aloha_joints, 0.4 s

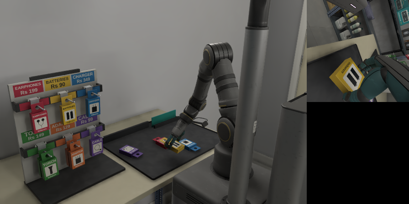R joints 15 23 -12 126 -124 -59 4, 381 -31 73, 34 7 -94, -17 98 1, 51, tips 13 7 104, 18 69 105, 4 70 105. Torso joints 579. Base. Camera -408 795 682, 70 -63 -34, -67 -74 0
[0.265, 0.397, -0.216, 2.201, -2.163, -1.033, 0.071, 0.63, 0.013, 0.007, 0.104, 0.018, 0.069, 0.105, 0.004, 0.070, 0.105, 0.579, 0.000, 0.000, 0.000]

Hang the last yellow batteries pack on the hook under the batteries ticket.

[0.192, 0.246, -0.025, 2.388, -1.649, -0.889, -0.303, 0.45, 0.014, 0.022, 0.103, 0.018, 0.059, 0.104, 0.004, 0.065, 0.104, 0.579, 0.000, 0.000, 0.000]
